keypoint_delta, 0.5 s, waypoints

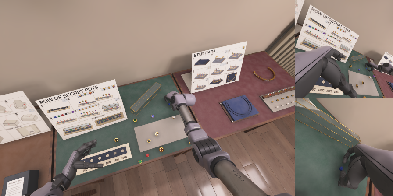R 162 871 454, 0 100 0, -53 0 84, 12, tips 15 27 109, 23 65 110, 5 44 74, -11 40 66, -27 37 60. L -224 641 82, 83 43 35, 47 -22 -85, 96, tips 15 12 123, 26 -105 124, 5 -106 125, -16 -106 122, -40 -102 103. Base. Head -17 60. Camera 877, 0 87 50, 100 0 0

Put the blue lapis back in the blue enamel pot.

R499511501500500500500500500t500500500i500499500m500500499r500500500l500500500 L500499500500500500500500500t500500500 B500500500
